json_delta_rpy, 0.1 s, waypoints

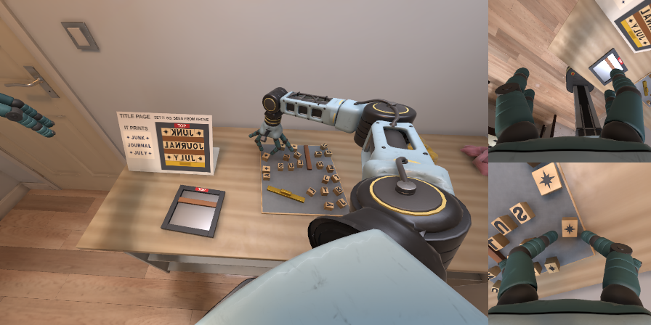R 485 -445 62, 0 0 -100, 89 45 0, 32, tips 19 -24 131, 19 24 131, -19 94 114, -19 -94 114. L 564 169 382, 0 0 -100, 0 -100 0, 112, tips 19 66 131, 19 -66 131, -19 -66 131, -19 66 131. Base. Head -36 50. Camera 116 -47 600, 52 -38 -77, -59 -81 0

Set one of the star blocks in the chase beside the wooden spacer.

{"right": {"position": {"x": 0.4, "y": 0.8, "z": -26.2}, "rotation": {"roll": 0.1, "pitch": -0.1, "yaw": -0.2}, "thumb": {"thumb_x": 0.0, "thumb_y": -0.1, "thumb_z": 0.0}, "index": {"index_x": 0.0, "index_y": 0.1, "index_z": -0.1}, "middle": {"middle_x": 0.0, "middle_y": 0.3, "middle_z": -0.3}, "ring": {"ring_x": 0.0, "ring_y": -0.2, "ring_z": -0.2}}, "left": {"position": {"x": -0.1, "y": 0.1, "z": 0.0}, "rotation": {"roll": -0.1, "pitch": -0.1, "yaw": 0.0}}, "base": {"forward": 0.0, "left": -0.1, "turn_left": 0.0}, "head": {"pan": 0.2, "tilt": 0.0}}
